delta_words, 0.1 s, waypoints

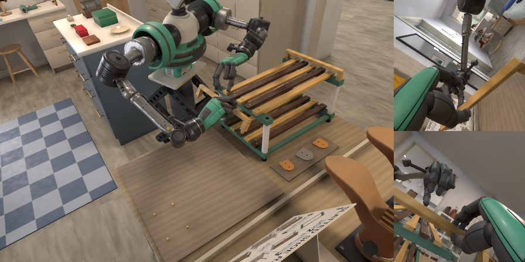R 58 549 750, 75 45 48, 39 -89 24, 10, tips 15 33 124, 24 58 125, 6 58 125, -10 43 55, -22 42 50. L 42 516 840, -23 80 -55, 72 52 46, 36, tips 15 -21 125, 24 -72 126, 6 -72 125, -10 -40 66, -21 -39 59. Base. Camera 839, -7 65 76, 99 11 0

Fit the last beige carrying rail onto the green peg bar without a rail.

R right 1 down 1 away 2 tipaway 0 close 10t503526489i498489496m499487494r500500500l500500500 L left 2 down 3 near 1 tipaway 0 close 1t500500500m500500500r500500500l500500500 B500500500
